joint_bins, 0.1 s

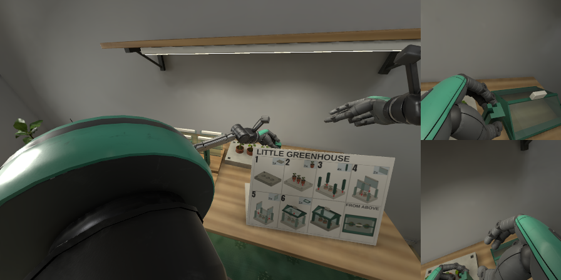R joints 94 3 -83 61 81 -40 70, 588 226 368, -12 73 -67, 99 15 -1, 35, tips 15 22 124, 24 72 125, 6 72 125, -10 40 66, -21 39 59. L joints 4 52 -3 101 46 -36 73, 569 359 167, 51 -61 -61, -76 -65 1, 19, tips 15 -30 124, 24 -64 125, 6 -64 125, -10 -43 56, -22 -42 50. Torso joints 335. Base. Head 60 35. Camera 64 76 587, 39 70 -60, 86 -51 -4

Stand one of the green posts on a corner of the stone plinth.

128 128 128 128 128 128 128 94 128 128 128 128 128 128 128 128 128 128 128 128 128 128 128 128 128 128 127 128 129 127 12 128 128 128 128 128 128 128 128 128 128 128 128 128 128 128 128 128 128 128 128 128
